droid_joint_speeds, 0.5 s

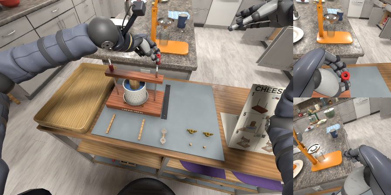R joints 55 33 1 112 47 -99 73, 587 -272 439, 44 69 -58, 85 -53 0, 96, tips 15 -12 123, 21 106 124, 4 106 125, -13 107 122, -28 104 102. L joints 87 37 -75 110 62 -57 94, 556 -20 323, 0 -69 -73, -100 0 0, 13, tips 15 -31 124, 24 -59 125, 6 -58 125, -10 -42 56, -22 -42 51. Torso joints 693. Base. Head 2 51. Camera 127 3 599, 63 2 -77, 4 -100 0

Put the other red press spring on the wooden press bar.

[0.00, 0.00, 0.00, 0.00, 0.00, 0.00, 0.00, 0.00, 0.000, 0.000, 0.000, 0.000, 0.000, 0.000, 0.000, 0.000, 0.000, 0.000, 0.000, 0.000, 0.000, 0.000, 0.000, 0.03, -0.04, -0.04, -0.01, -0.04, -0.09, -0.04, 1.00, 0.000, 0.000, 0.000, 0.000, 0.000, 0.000, 0.000, 0.000, 0.000, 0.000, 0.000, 0.000, 0.000, 0.000, 0.000, 0.000, 0.000, 0.000, 0.000, 0.00, 0.00]
